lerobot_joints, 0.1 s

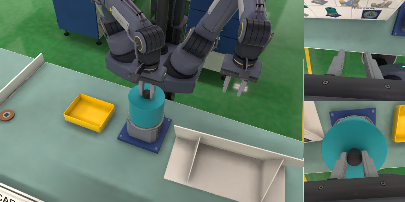R joints -37 47 14 65 -24 85 54, 443 113 222, 0 0 -100, 0 -100 0, 27. L joints 3 1 -10 89 -19 86 -12, 371 384 279, 0 0 -100, 1 -100 0, 36. Torso joints 477. Base. Camera 1066 334 916, -64 -21 -74, -36 93 4
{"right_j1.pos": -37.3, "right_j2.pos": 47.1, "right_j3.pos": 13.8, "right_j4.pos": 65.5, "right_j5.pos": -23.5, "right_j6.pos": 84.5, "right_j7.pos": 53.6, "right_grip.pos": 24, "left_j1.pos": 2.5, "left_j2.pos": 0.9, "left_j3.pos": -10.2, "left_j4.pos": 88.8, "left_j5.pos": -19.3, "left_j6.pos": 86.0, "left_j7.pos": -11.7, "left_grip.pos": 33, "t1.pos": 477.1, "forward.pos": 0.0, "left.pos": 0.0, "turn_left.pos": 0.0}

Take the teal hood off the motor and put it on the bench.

{"right_j1.pos": -37.3, "right_j2.pos": 46.7, "right_j3.pos": 16.0, "right_j4.pos": 61.7, "right_j5.pos": -24.5, "right_j6.pos": 89.1, "right_j7.pos": 53.7, "right_grip.pos": 0, "left_j1.pos": 2.4, "left_j2.pos": 0.8, "left_j3.pos": -10.1, "left_j4.pos": 88.8, "left_j5.pos": -19.3, "left_j6.pos": 86.3, "left_j7.pos": -11.5, "left_grip.pos": 33, "t1.pos": 476.4, "forward.pos": 0.0, "left.pos": 0.0, "turn_left.pos": 0.0}
